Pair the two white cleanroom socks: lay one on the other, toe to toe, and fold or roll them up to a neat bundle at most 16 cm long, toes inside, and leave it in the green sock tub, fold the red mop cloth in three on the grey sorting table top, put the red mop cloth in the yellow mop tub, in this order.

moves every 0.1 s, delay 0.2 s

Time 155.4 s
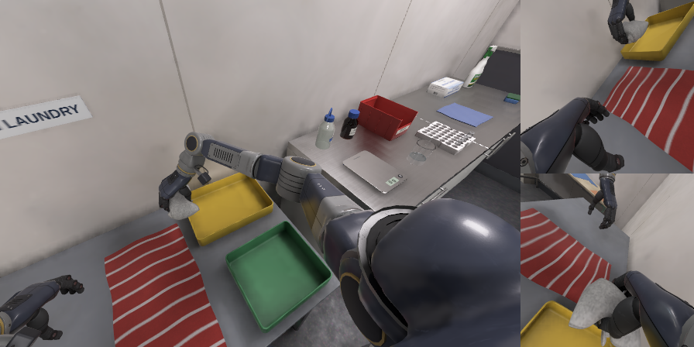C545 R434645352498600499412497453027t516524624i521566625m504566625r488561621l472562610e523592331 L387645279500600500511500401074t515498624i522409626m504409625r487408622l473410609e420633195 E468544

B499492498
B500494499
B500496499
hold
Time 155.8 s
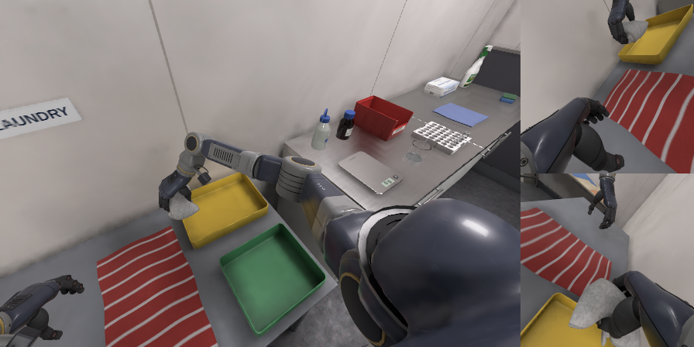C545 R434645352498600499412497453027t516524624i521566625m504566625r488561621l472562610e523592331 L387645279500600500511500401074t515498624i522409626m504409625r487408622l473410609e420633195 E468544

hold
hold
R508499494500501500500
R517500490500502500500
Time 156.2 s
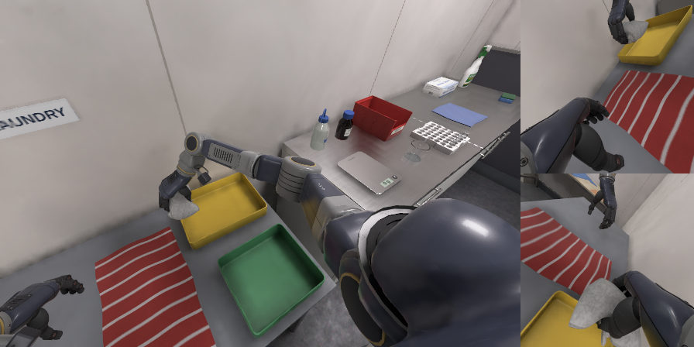C545 R434645352498600499412497453027t516524624i521566625m504566625r488561621l472562610e524592331 L387646279501600500511500401074t515498624i521409626m504409625r487408622l473410609e421633195 E468544

R530501484500504500500
R541500477500505500500
R547500473500506500500e556514492
R548500472500506500500e555512487
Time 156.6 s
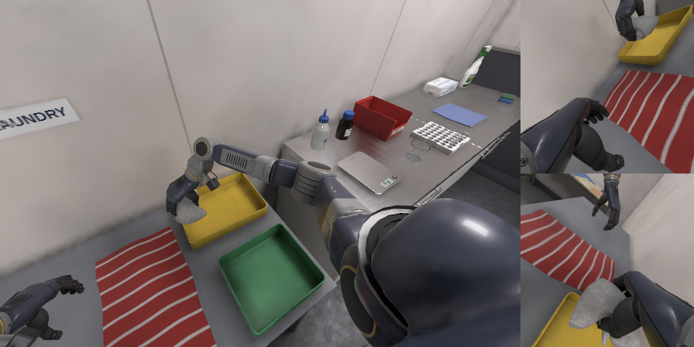C545 R446646345498600499410498457027t516524624i521566625m504566625r488561621l472562610e540597330 L387646279501600500511500401074t515498624i521409626m504409625r487408622l473410609e421633195 E468544

R548501472499506500500e553513481
R548501471499506500500e550513476
R548501471500506499500e549512471
R548501472500506499500e546511466
